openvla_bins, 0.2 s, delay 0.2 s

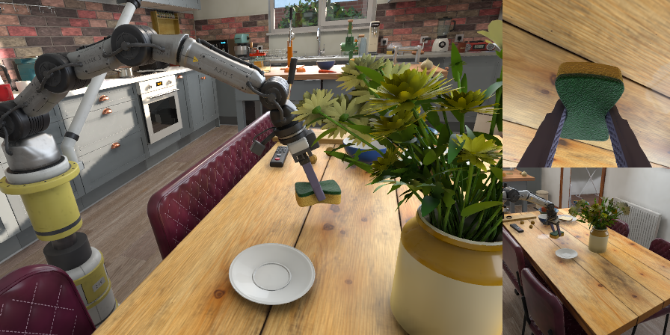R 150 50 678, 43 83 35, -1 -39 92, 44. Camera 389, -6 -92 -39

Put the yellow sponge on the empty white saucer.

108 142 98 128 128 128 134
